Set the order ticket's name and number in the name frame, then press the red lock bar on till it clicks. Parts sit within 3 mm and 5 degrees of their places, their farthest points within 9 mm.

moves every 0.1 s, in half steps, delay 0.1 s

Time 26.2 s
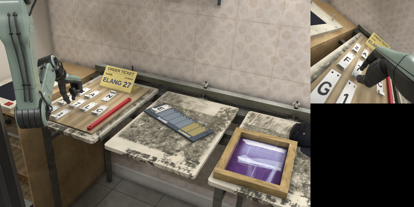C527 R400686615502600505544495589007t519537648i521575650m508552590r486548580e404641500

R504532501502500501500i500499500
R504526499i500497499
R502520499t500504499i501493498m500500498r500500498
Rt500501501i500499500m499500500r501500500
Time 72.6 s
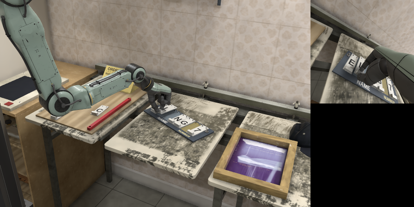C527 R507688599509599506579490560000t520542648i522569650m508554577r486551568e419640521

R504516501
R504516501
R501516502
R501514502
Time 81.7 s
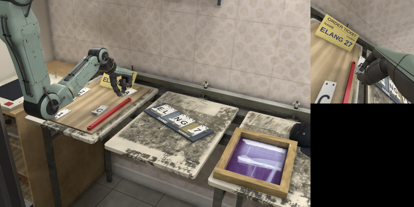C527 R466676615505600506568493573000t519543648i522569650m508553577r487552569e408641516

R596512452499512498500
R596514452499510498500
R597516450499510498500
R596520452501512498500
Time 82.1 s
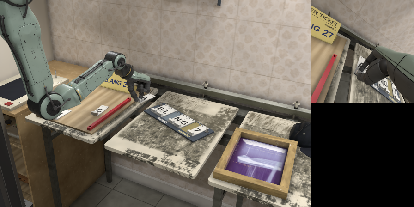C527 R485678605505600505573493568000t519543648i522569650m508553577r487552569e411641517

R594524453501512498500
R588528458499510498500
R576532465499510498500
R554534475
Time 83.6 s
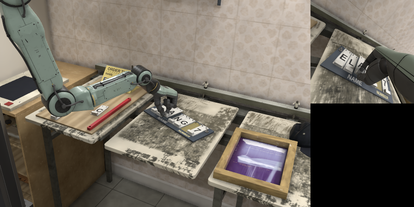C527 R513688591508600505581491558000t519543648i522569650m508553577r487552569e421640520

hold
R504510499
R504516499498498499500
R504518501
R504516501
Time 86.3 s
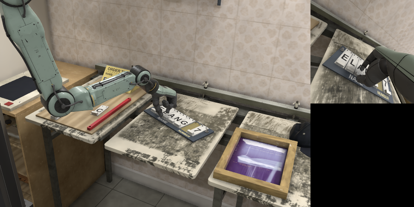C527 R509686593508600505579491561006t519537648i521575650m508550585r487548578e418640519

R417486546499490502500m500501502r500500501
R416488550499488502500
R414492549499488502500m500501502
R414494549501488502500m500501502
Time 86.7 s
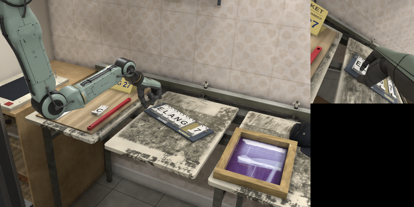C527 R490681603508600504574491567007t519537648i521575650m508551588r487548579e411641517

R414496549501488502500
R412498548499488504500m500501501
R411498550499488504500
R413498551501488502500i500501500
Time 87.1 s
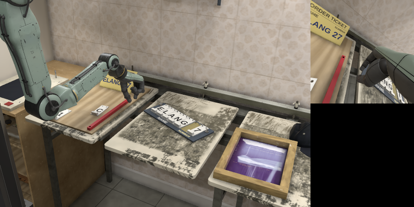C527 R469680613506600505568492573007t519537648i521575650m508552589r487548579e407641516

R414500549501488502500
R414502549499488502500
R411502550499488502500
R411502550499488502500
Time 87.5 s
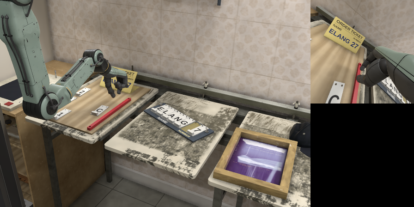C527 R452679623506600505562493578008t519537648i521575650m508552590r487548579e406641516

R413504551499488504500
R413506551501488504500
R411506550501488502500
R412508548499488502500
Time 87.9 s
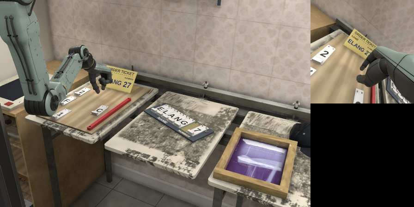C527 R429679635504600505554493584008t519537648i521576650m508552590r487548579e405641522

R412510548499488502500
R416512548499488502500
R424516544499490502500
R436520537499492502500
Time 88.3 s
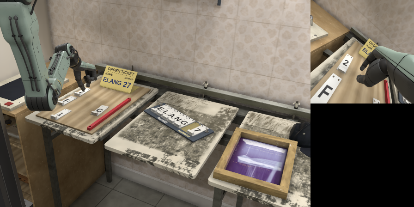C527 R411681644504600505547494588008t519537648i521576650m508552590r487548579e403640528

R456522526499494502500
R477518514501496502500
hold
R502504501
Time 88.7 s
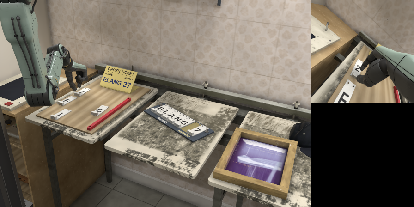C527 R400684650503600505543494590008t519537648i521576650m508552590r487548579e401639533

hold
hold
hold
hold
R502502501
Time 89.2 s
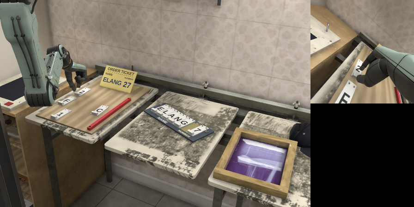C527 R400684650502600505543494590008t519537648i521576650m508552590r487548579e401639533

hold
R502502501
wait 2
R504514499
R504526499498498499500
R504532501
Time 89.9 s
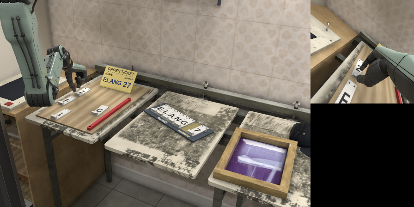C527 R400687650503600504543495590008t519537648i521576650m508552590r487548579e401639533

R502532501t501501500i500499500
R502526501t501502500i500498500
R502520501t501506499i501494499m500500497r500500497
Rt500500501i499500500m499500500r500500501
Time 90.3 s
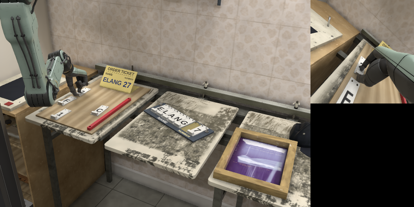C527 R400692650503600504543495590004t520539648i521573650m508552589r487548579e401639533

Rt500499500i500501500r500500501
Rm500500502
Rt500503500i500498501
Rt500505500i500497500
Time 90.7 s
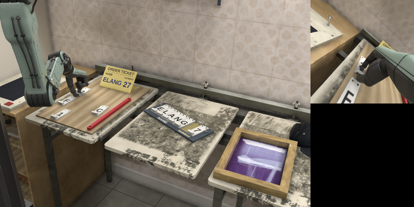C527 R400692650503600504543495590005t520539648i521573650m508552590r487548580e401639533

Ri500495500
Rt500505500i501494500
Rt500501499i500498499
Rt500505498i501495498m500500497r500500498
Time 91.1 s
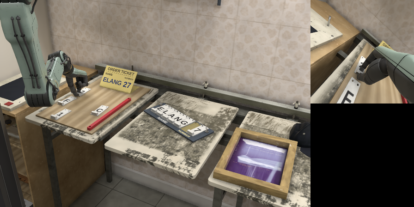C527 R400692650503600505543495590000t520542649i521570651m508552590r487548580e401639533

Rt500507497i501494497m500499496r500500496
hold
Rm500500496r500500496
R502502501m500500496r500500497
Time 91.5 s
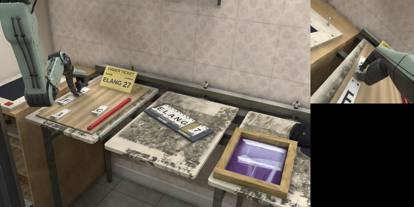C527 R400692650503600504543495590000t520543648i521570650m508552586r487548576e401639533

R502494501m500500496r500500497
R502484501t501506499m500500496r500501497
R502476501
R504472501m500500496r500501497
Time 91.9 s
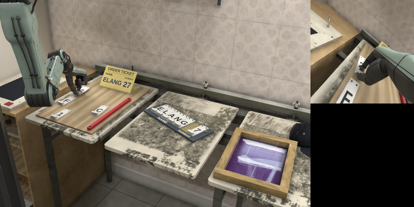C527 R400689650503600504543495590000t519543648i521570650m508552581r487549572e401639533

R504478501
hold
R501502502m500502498r500501498
hold
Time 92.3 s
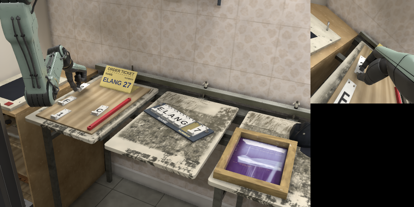C527 R400685650503600504543495590000t519543648i521570650m508552578r487550569e401639533

hold
R517490491500502500500
R536478480500504500500
R557476465499506502500
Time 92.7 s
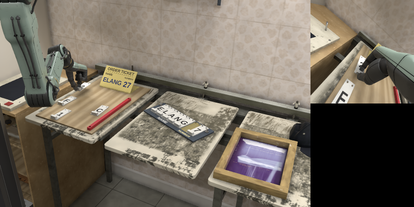C527 R402683648503600505544495590000t519543648i521570650m508554576r487551568e401639532

R575480454499508502500
R585486449500508500500
R590490446499508498500
R590494444498510499500
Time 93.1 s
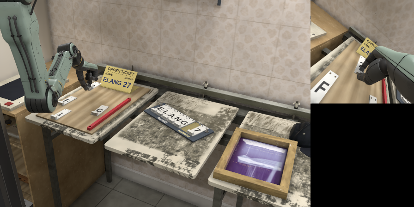C527 R421678636503600505549495587000t519543648i521570650m508554576r487551568e404641522

R590496444498510499500
R590498446499510498500
R590498446499510498500
R590500444498510499500
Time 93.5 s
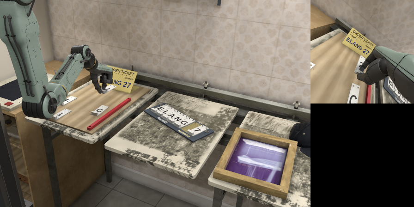C527 R439677625503600504555495583000t519543648i521570650m508554576r487551568e405641516

R590502444500510500500
R590504446500510500500
R592504447499510498500
R590506446499510498500
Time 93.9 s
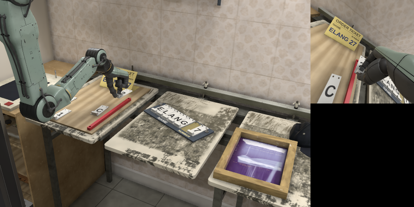C527 R459676613503600505562495579000t519543648i521570650m508554576r487551568e405642512

R590506446498510499500
R590506444498510499500
R590508444499510498500
R590510446499510498500
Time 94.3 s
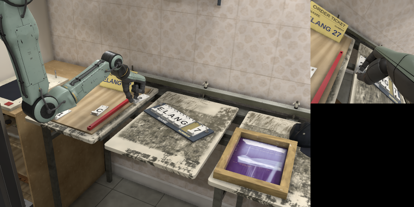C527 R481677599504600504568494573000t519543648i521570650m508554576r487551568e407642513

R590512446498510499500
R590512446498510499500
R590512446499510498500
R590516446499510498500
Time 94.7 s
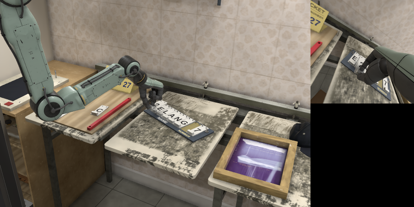C527 R501678586504600504573495568000t519543648i521570650m508554576r487551568e414641516

R590518446498510499500
R590518446498510499500t502506498r500501500
R589522448499510498500
R582526452499508498500
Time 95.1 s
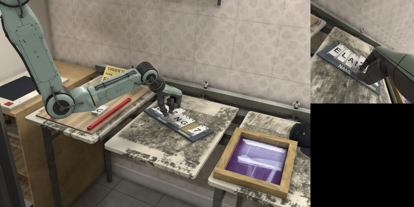C527 R518681575504600503578495563000t520544648i521570650m508554576r487551568e421640517

R572528457501508498500
R553528470
R532528483498502499500
R517520493498502499500
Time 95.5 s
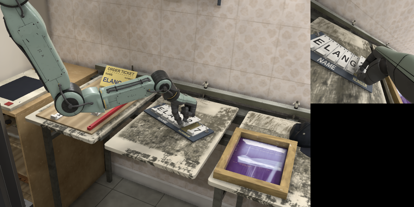C527 R532687567504600503580495559000t520544648i521570650m508554576r487552568e431637518

hold
R504506501
hold
hold
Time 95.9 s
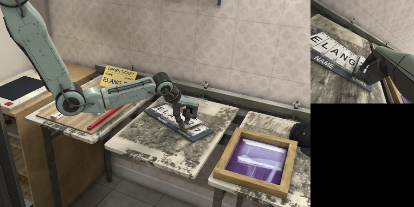C527 R533687566505600502581494559000t520544648i521570650m508554576r487552568e432637518

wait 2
R506508502
hold
R504506501
hold
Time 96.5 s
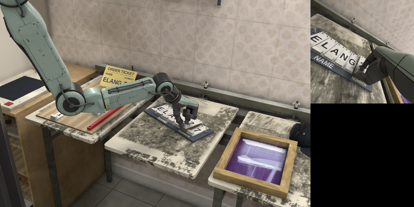C527 R533688566505600502581494559000t520544648i521570650m508554576r487552568e432637518

hold
R504510501501496498500
R504514499501492496500
R504514499
R506510502
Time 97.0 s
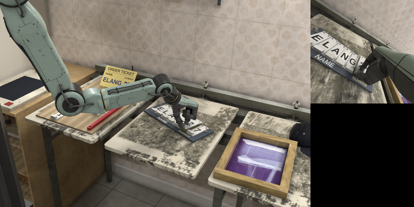C527 R533689566507600503579493562000t520544648i521570650m508554576r487552568e431637517

R506512502
R504514501
R504514501
R504514501
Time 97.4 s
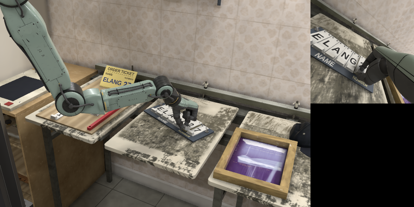C527 R533690566507600503579493562000t520544648i521570650m508554576r487552568e431637518

R504514501
R504514501
hold
hold
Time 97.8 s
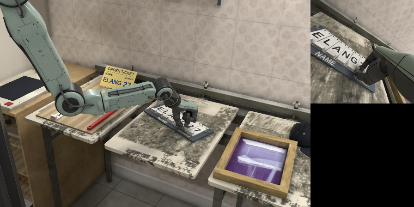C527 R533692567507600503579493561000t520543648i521570650m508554576r487552568e431637518

Rt501505499i501496499
Rt500502500i500498500
Rt500499500i500501500
hold
R504508499t500499500
Rt500499500i500501500
Rt500497500i499503500
hold
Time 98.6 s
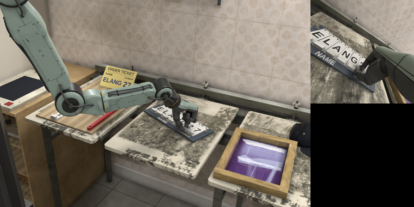C527 R533692566507600503579493562002t520542648i522572650m508554576r487552568e431637517

Ri499503500
hold
R503502503
R499486504502502501500i500502500
R489468507502506501500t500499500i499500500m500500502r500498504
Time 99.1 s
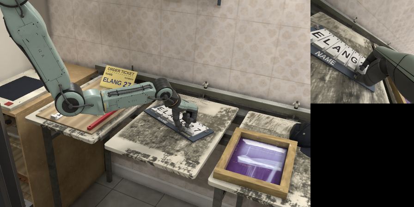C527 R533691567507600503579493561006t520539648i521575650m508554576r487552568e431638517

R463464520501516502500i500499500m500498508r500499506
R434472532503526505500t500496500i500501500m500499505r500499506
R418480536503534503500i500502500m500497506r500499506
R415486539505536504500m500498505r500498505
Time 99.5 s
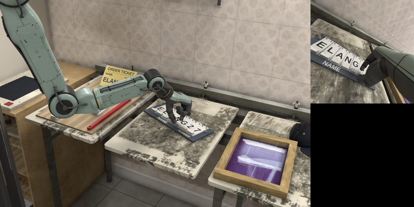C527 R524684570506600504585493551007t520538648i521575650m508552582r487550573e423639517

R412492540505536506500r500499504
R413494538505536506500
R413498538505536504500m500501502r500500502
R412500540505536504500
